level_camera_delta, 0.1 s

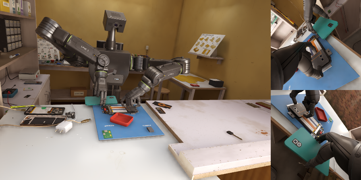R -140 351 849, -11 99 10, 30 13 -94, 72, tips 12 -3 105, 20 81 105, 5 82 105, -9 36 47, -19 35 43. L 18 358 801, 2 100 1, 95 -2 32, 27, tips 13 -12 93, 22 -66 93, 5 -38 54, -8 -35 48, -18 -35 44. Base. Camera 375, 4 31 95, 99 -12 0

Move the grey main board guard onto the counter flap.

R499504501502500501485t501535499i500483501m500484500r500500500l501499500 L500500501500502499485t504470485i496527485m500500500r500500500l500500500 B500500500
